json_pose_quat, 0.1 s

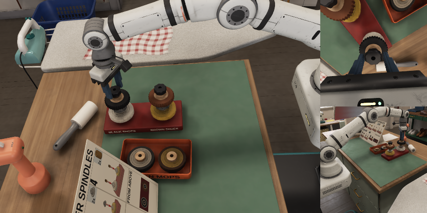R 791 45 178, 0 -1 -100, 48 88 0, 47. Base. Camera 542 739 903, 10 -64 -76, -99 -3 -10
{"arm": {"position": [0.791, 0.045, 0.178], "rotation": [0.003, 0.247, 0.969, -0.002], "gripper": 0.047}, "base": [0.000, 0.000, 0.000]}

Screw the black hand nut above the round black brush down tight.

{"arm": {"rotation": [0.003, 0.245, 0.969, -0.002]}}
